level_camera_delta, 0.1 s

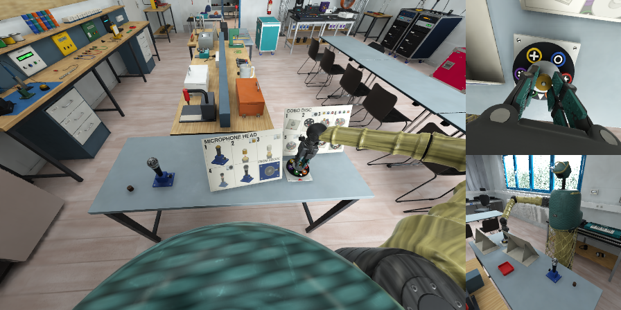R 385 710 537, 0 100 0, 99 0 -10, 26. Base. Head -10 50. Camera 1651, 0 77 64, 100 0 0

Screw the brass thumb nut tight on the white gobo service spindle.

R500500501501531500474 B500500500
